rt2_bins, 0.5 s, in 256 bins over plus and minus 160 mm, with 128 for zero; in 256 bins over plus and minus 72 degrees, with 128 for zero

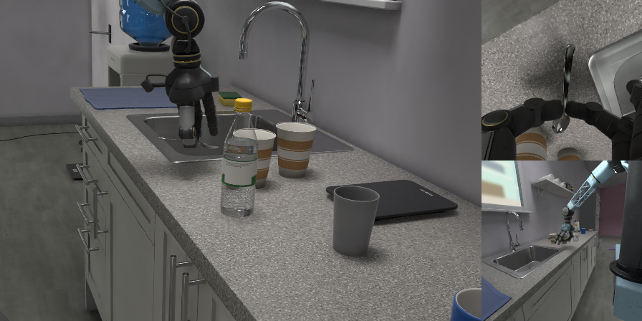R 452 648 232, -1 12 -99, -88 48 7, 2, tips 0 -10 156, 30 100 174, 0 15 159, -30 103 172. Camera 1696 206 606, -87 39 -29, 39 92 6

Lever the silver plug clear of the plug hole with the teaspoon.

0 88 145 145 114 138 187 255 128 130 127 128 125 129 128 125 126 128 124 130
